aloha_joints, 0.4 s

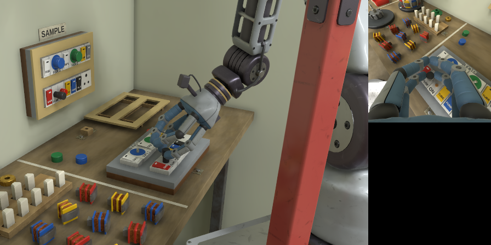R joints 11 35 134 72 52 -76, 676 121 864, 2 76 -64, 100 -2 0, 0, tips 18 -6 146, 18 7 146, -18 16 146, -18 -14 147. Torso joints 381. Base. Camera -35 469 1265, 80 -45 -40, -47 -88 5
[0.185, 0.604, 2.343, 1.256, 0.916, -1.327, 0.00, 0.018, -0.006, 0.146, 0.018, 0.007, 0.146, -0.018, 0.016, 0.146, -0.018, -0.014, 0.147, 0.381, 0.000, 0.000, 0.000]

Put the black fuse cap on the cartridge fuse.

[0.185, 0.610, 2.344, 1.261, 0.914, -1.334, 0.00, 0.018, -0.004, 0.145, 0.018, 0.003, 0.144, -0.018, 0.010, 0.145, -0.018, -0.008, 0.145, 0.381, 0.000, 0.000, 0.000]
